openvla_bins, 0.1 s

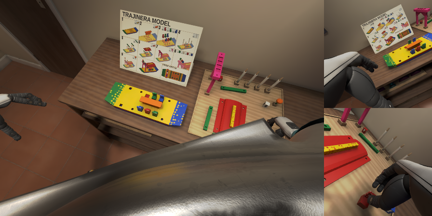R 474 102 640, 1 41 91, 14 -90 41, 20, tips 15 30 124, 21 64 125, 4 65 125. L -415 35 450, 29 50 82, -27 86 -43, 96, tips 15 12 123, 21 -106 124, 4 -106 125. Base. Head -17 63. Camera 681, 0 -45 -89

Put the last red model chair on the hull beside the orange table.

128 128 129 128 128 128 55 128 128 128 128 128 128 128 128 128 128 128 128 128 128 128 255 128 128 128 128 128 128 128 128 128 128 128 128 128 128
